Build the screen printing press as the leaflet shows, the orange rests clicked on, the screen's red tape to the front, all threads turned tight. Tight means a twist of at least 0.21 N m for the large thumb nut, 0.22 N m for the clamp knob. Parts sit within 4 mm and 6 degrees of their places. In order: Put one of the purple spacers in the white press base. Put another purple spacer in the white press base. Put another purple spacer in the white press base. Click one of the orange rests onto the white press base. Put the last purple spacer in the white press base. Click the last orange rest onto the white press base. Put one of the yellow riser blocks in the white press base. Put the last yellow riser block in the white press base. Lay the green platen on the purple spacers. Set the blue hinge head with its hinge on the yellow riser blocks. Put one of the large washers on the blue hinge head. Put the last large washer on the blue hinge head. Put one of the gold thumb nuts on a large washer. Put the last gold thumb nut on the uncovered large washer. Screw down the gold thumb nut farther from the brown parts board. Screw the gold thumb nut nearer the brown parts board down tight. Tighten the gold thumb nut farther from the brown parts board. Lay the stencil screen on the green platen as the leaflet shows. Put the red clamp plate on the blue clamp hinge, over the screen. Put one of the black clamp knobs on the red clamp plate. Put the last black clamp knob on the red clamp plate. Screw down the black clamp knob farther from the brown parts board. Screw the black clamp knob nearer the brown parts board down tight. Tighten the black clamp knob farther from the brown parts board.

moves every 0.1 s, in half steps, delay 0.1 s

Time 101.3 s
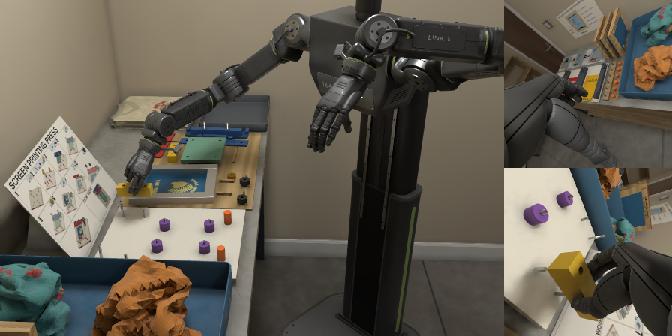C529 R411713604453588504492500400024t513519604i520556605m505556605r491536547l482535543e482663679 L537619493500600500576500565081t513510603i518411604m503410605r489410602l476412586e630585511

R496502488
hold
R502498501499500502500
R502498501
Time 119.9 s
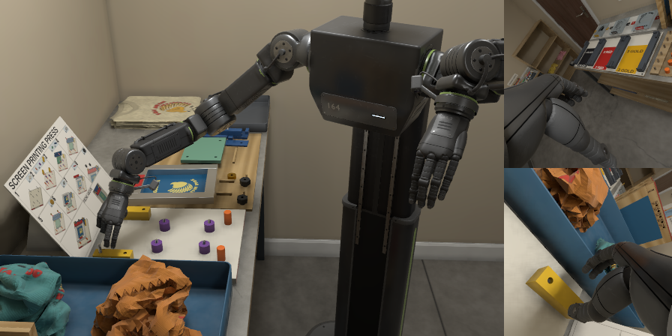C529 R408715550473596503491501400046t512510604i520568605m506568605r492534552l482533549e473663623 L569618446500600500556500583081t513510603i518411604m503410605r489410602l476412586e655582488

Rr500500502l500500501
hold
Rr500500502
B499500497
B498500487
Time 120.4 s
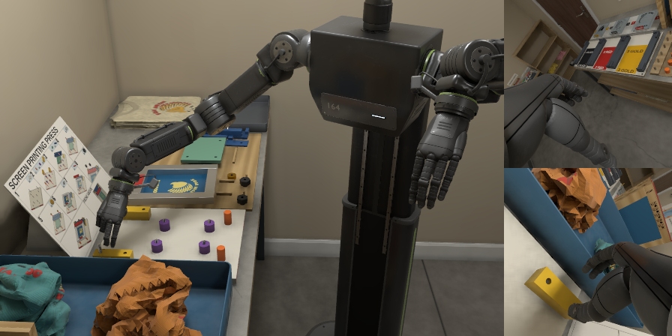C529 R408715550473596503491501400045t512510605i520568605m506568605r492534555l482533550e473663623 L569618446500600500556500583081t513510603i518411604m503410605r489410602l476412586e655582488

B496500472
B493500458
B491500447
B490501438
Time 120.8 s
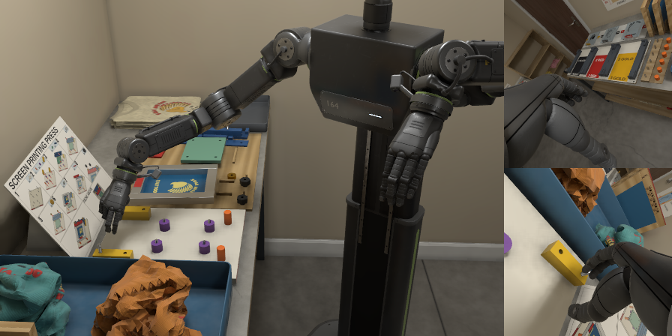C529 R406715569473596506482501402045t512510605i520568605m506568605r492534555l482533550e477663633 L557619449500600500564500577081t513510603i518411604m503410605r489410602l476412586e648582484

B489501432
B488501429
B489501429
B490501433
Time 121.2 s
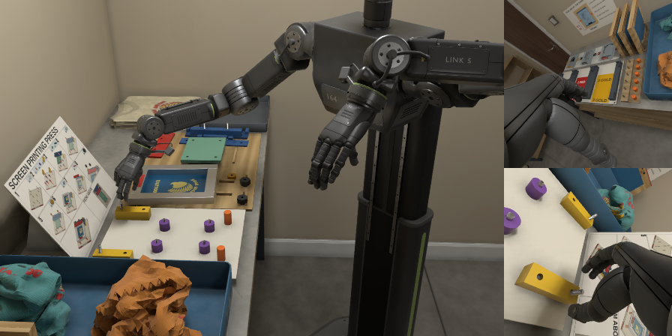C529 R410715615475596512459500409045t512510605i520568605m506568605r492534555l482533550e496663662 L528618464500600500580500560081t513510603i518411604m503410605r489410602l476412586e622582474

B490500440
B492500449
B494500461
B496500475
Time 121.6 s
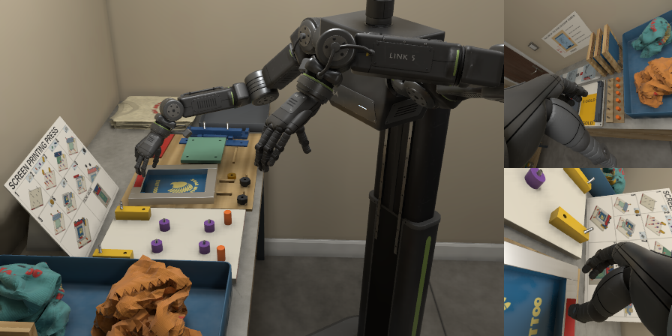C529 R418715645477596515445500416045t512510605i520568605m506568605r492534555l482533550e510663678 L511618477500600500588500547081t513510603i518411604m503410605r489410602l476412586e605582472

B498500489
hold
hold
hold
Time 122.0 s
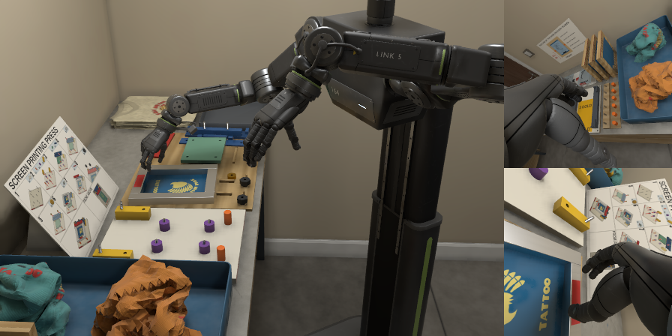C529 R420715648478596516443500418046t512510605i520568605m506568605r492534555l482533550e512663679 L509618478500600500589500545081t513510603i518411604m503410605r489410602l476412586e603582472

hold
hold
R517502530502490494500t500495500i500505500m500505500
R532506561506480487500t500490500i500511500m500511500
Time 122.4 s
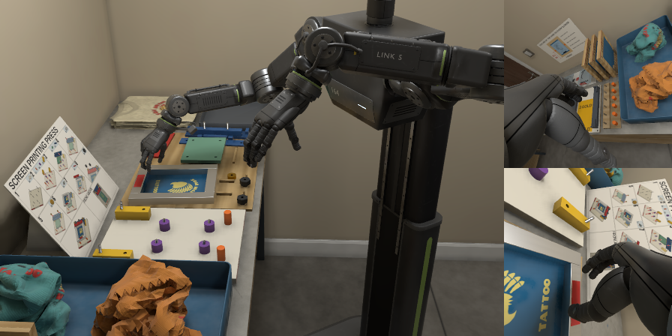C529 R420715649478596516445501417048t512509605i520570605m506569605r492534555l482533550e512662680 L509618478500600500589500545081t513510603i518411604m503410605r489410602l476412586e604582472

R548510597508470479500t500485500i500515500m500515500
R560514619510464473500t500484499i499513500m500516500
R566516632511460471500i499509499
R567514633511460471500i500505499
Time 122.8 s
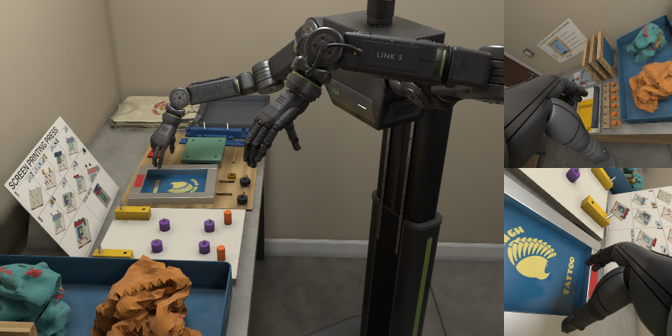C529 R430717668488598518463513408080t512491604i520587605m506588605r492534555l482533550e513656687 L509618478500600500589500545081t513510603i518411604m503410605r489410602l476412586e604582472

R564514623510462473500
R558512610509464475500e475456517
R549510591508470479500e471456512
R538506571508478484500e474464507
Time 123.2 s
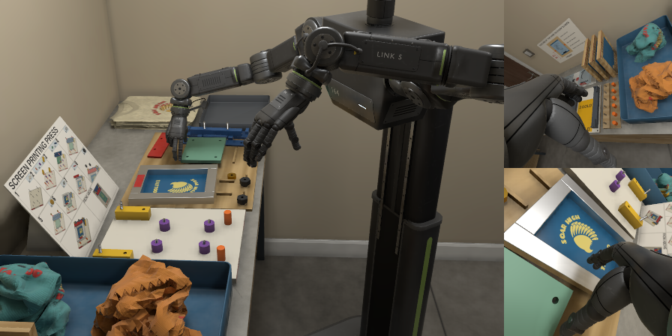C529 R439720685497598521484521403080t512490603i520589604m506589605r492534555l482533550e511651690 L509618478500600500589500545081t513510603i518411604m503410605r489410602l476412586e604582472

R526502545505488489500
hold
hold
hold
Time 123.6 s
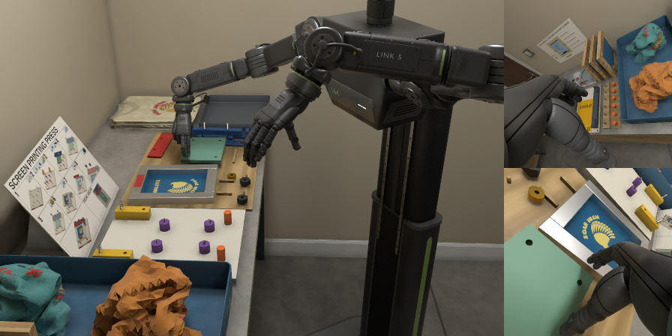C529 R443721693502597523493523403080t512490603i520589604m506589605r492534555l482533550e508647691 L509618478500600500589500545081t513510603i518411604m503410605r489410602l476412586e604582472

hold
R503516499503500499500e488502478 Le498490499
R503532499
R503540499
R503538499
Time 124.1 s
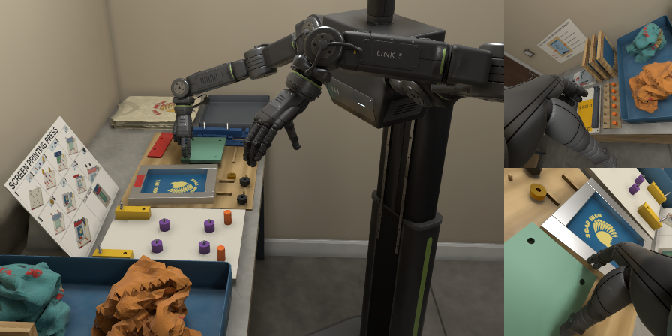C529 R443724693502597524493524403080t512490603i520589604m506589605r492534555l482533550e506648687 L509618478500600500589500545081t513510603i518411604m503410605r489410602l476412586e604581471

R501528498
R502520497
R503512488
R502506478
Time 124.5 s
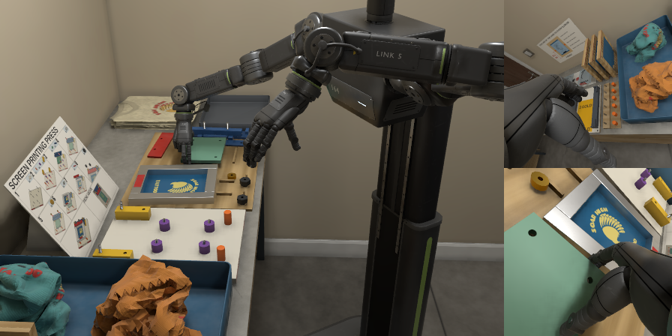C529 R443729693502597524493525403080t512490603i520589604m506589605r492534555l482533550e503650683 L509618478500600500589500545081t513510603i518411604m503410605r489410602l476412586e604581471

R500502469
R500502467m500504499
R500500474m499505499
hold
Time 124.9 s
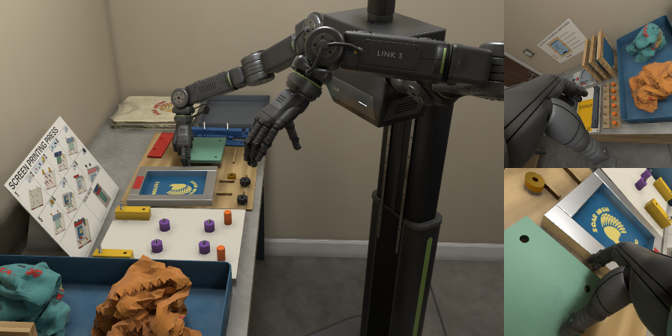C529 R443730688502597524493525403080t512490603i520589604m506587605r492534555l482533550e505651684 L509618478500600500589500545081t513510603i518411604m503410605r489410602l476412586e604581471

Rm499505499
hold
hold
Rm500503500
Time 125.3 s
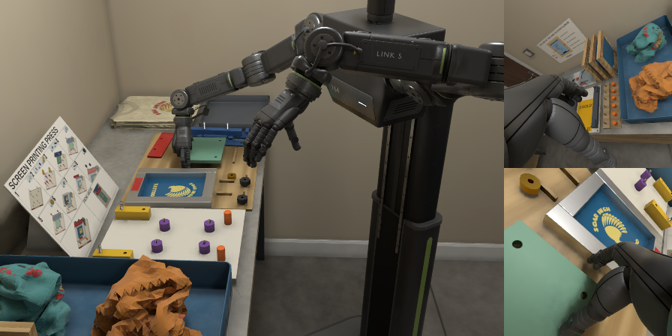C529 R443730687502597524493524403080t512490603i520589604m505590605r492534555l482533550e505651684 L509618478500600500589500545081t513510603i518411604m503410605r489410602l476412586e604581471

hold
R503500502504500500500t500509501i500496501m500495500
R506504506512498500500i500495501
R512506510521498501500t500508501i500495501m500495500
R523504508523500501500t500505500i500495500m500494500
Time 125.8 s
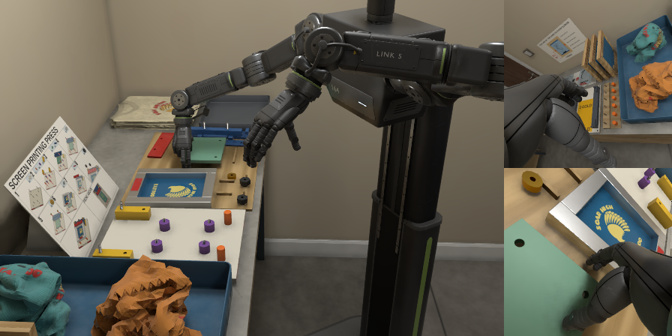C529 R443731688502595530494530405074t512499604i520584605m505586605r492534555l482533550e507651685 L509618478500600500589500545081t513510603i518411604m503410605r489410602l476412586e604581471

R534502503522500500500t500505500i500495500m500494500
R542500498520500498500t500505500i500496500m500495500
R544498495520500498500t500506500i500495500m501495500
R542496494518500497500t500506500m501495500
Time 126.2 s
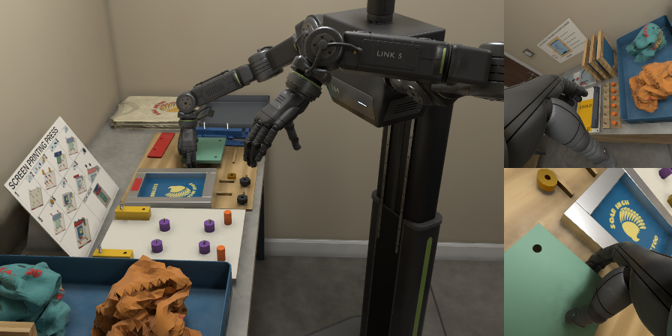C529 R448731689502591541494541409063t512504604i520579605m505580605r492534555l482533550e511649690 L509618478500600500589500545081t513510603i518411604m503410605r489410602l476412586e604581471

R535498494520500498500t500505500i500496500m500495500
R525498497527500498500t500504500i500496500m500495500
R514498500533500497500t500504500i500496500m500495500
R509498501537500498500t500504500i500496500m500495500
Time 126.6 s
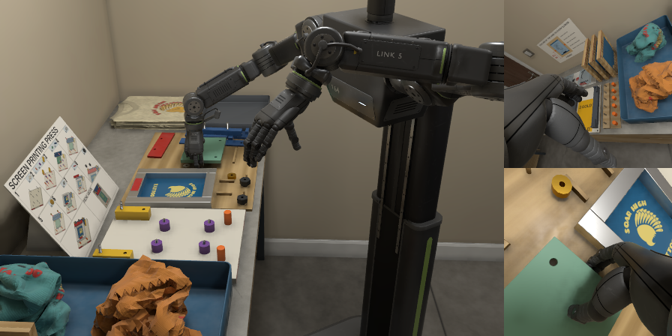C529 R454730689503583556494556417050t512510605i520573605m505573605r492534555l482533550e515645695 L509618478500600500589500545081t513510603i518411604m503410605r489410602l476412586e604581471

R503498502537500498500t500504500i500495500m500495500
R503498499536500499500t500503500i500495500m500495500
R502496497532500499500t500503500i500495500m500495500
R502494494524500499500t500503500i500501500m500495500
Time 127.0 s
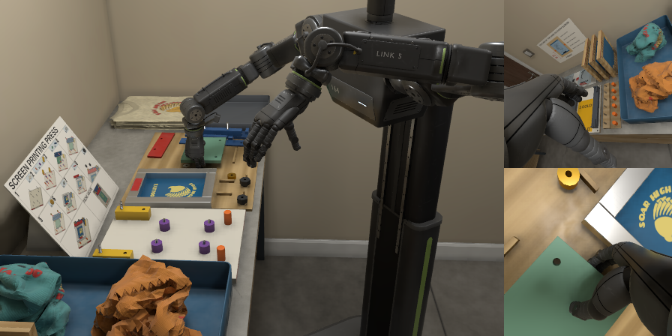C529 R454730689504569572495572431040t512514605i520568605m505566605r492534555l482533550e512647693 L509618478500600500589500545081t513510603i518411604m503410605r489410602l476412586e604581471

R502492494520500498500t500503500m500495500
R502492494517500499500t500504500m500495500
R502492494517500499500t500504500m500500501
R502494494517500499500t500504500m500501500e487504487
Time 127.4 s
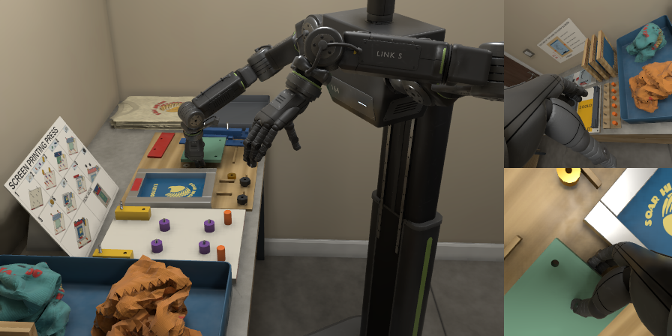C529 R454729688505561579496579439035t512518605i520570605m505562605r492534555l482533550e511648691 L509618478500600500589500545081t513510603i518411604m503410605r489410602l476412586e604581471

R502494494517500499500t500504500
R502494494517500499500t500504500e483500487
R502494494517500499500t500504500
R502494494517500499500t500504500e484502485
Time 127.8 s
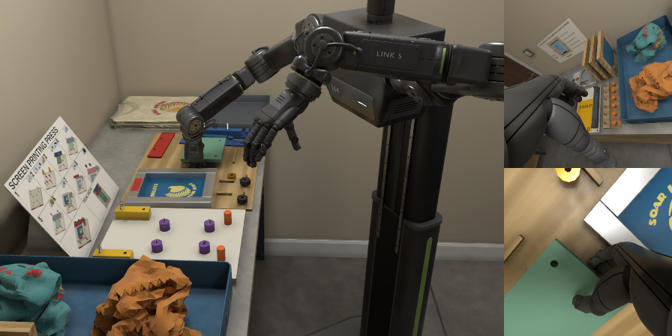C529 R454728687506551586496586449031t513523605i520570605m505565606r492534555l482533550e508648688 L509618478500600500589500545081t513510603i518411604m503410605r489410602l476412586e604581471

R502496494517500499500t500503500
R502496494517500499500t500503500e483504482
R502498494514500500500t500504500
R503498495510500499500
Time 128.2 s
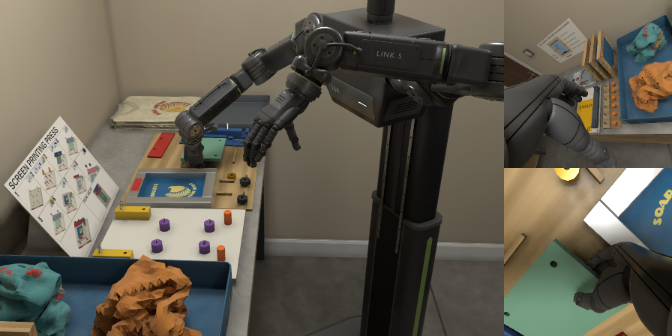C529 R454727687506543590497590457028t513527605i520570605m505565606r492534555l482533550e506649686 L509618478500600500589500545081t513510603i518411604m503410605r489410602l476412586e604581471

Rt500504500
Rt500504500
Rt500504500
Rt500504500
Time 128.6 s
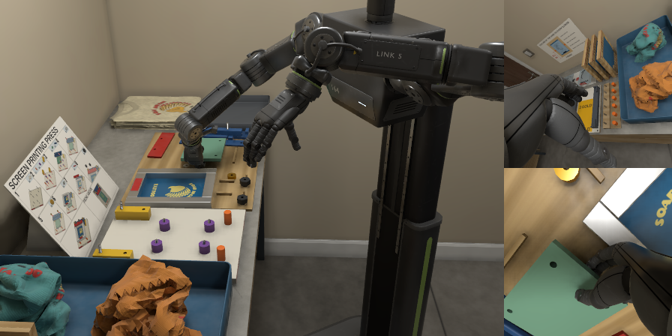C529 R454727686506540591497592460023t513532605i520570605m505565606r492534555l482533550e506650685 L509618478500600500589500545081t513510603i518411604m503410605r489410602l476412586e604581471

Rt500504500
hold
Rt500504498i500497500m500496499
Rt501512494i499492499m500492497r500500498l500500498
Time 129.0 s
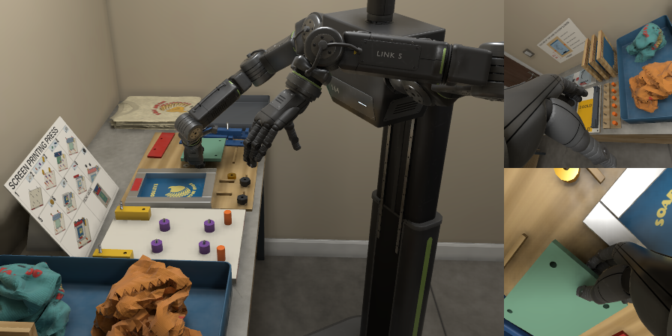C529 R454727686506540591497591460019t513535605i520570605m505565606r492534555l482533550e506650685 L509618478500600500589500545081t513510603i518411604m503410605r489410602l476412586e604581471

Rt502519490i499488499m499488497
Rt502517491i499490499m499489497r500500497
Ri499492499m499487496l501500498
Rr500500498
Rt502515492r500500498l501500498
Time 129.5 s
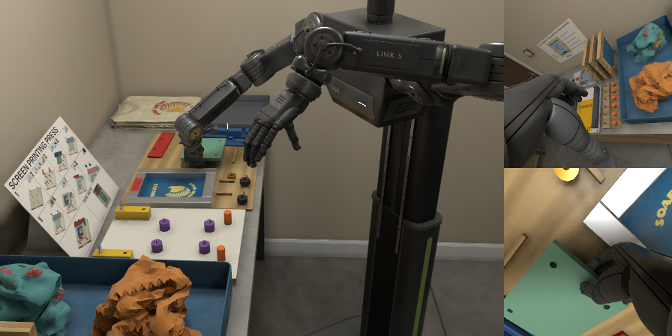C529 R454727686506540591497592460007t513542602i519562605m505561605r492534551l483533546e506650685 L509618478500600500589500545081t513510603i518411604m503410605r489410602l476412586e604581471

R502498501t503516492m500487496r500500498l500500498
Rr500500498
hold
Rt502516492i500492498r499501498l500501498
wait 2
R502492497509500501500e475480494
R502484494519500500500r500501499l500501499e452458486
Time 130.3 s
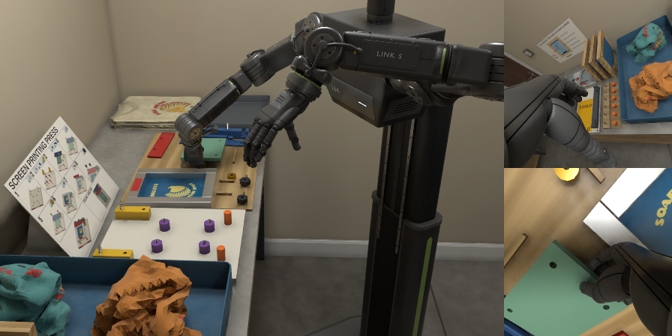C529 R454727686506540591497592460007t513542602i519562605m505561605r491535548l482534544e505650685 L509618478500600500589500545081t513510603i518411604m503410605r489410602l476412586e604581471

R501476491527500498500e432444473
R502470494533500497500e424436459
R502458497537502498500t502518491m500487496r500501499e422428448
R502444501536502499500e423422442
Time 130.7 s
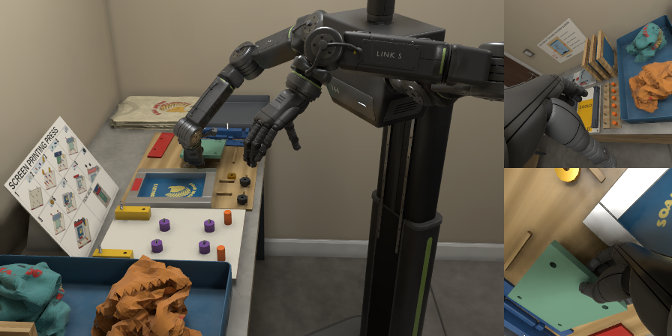C529 R454723685506525597499597475007t513541603i519561604m505560605r492536547l482535543e492638679 L509618478500600500589500545081t513510603i518411604m503410605r489410602l476412586e604581472

R501430503533502500500e432418443
R501420503529502499500t502520489e443416447
R501416503520502498500e460416465
R502416501e474418481
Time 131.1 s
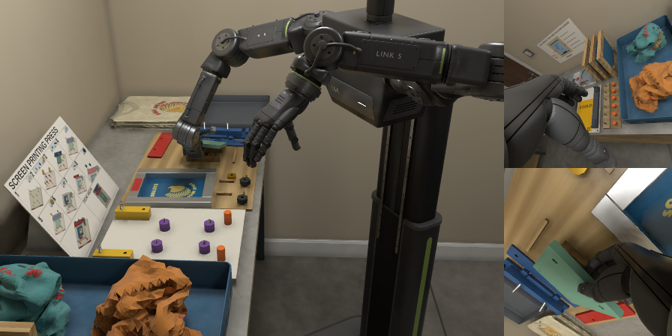C529 R454713685506508599499600492008t514539604i519560604m505559605r492536547l482535543e484628673 L509618478500600500589500545081t513510603i518411604m503410605r489410602l476412586e604581471

R503430502e485434493
R503448499e494452498
R503468499e497474498
hold
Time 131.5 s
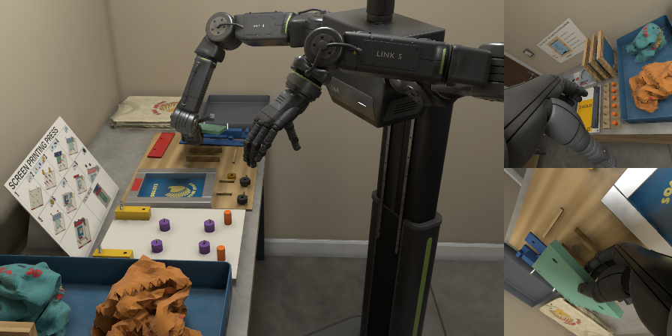C529 R454700685507504600499600496008t514539604i519560604m505559605r492536547l482535543e481614672 L509618478500600500589500545081t513510603i518411604m503410605r489410602l476412586e604581471

hold
hold
hold
hold
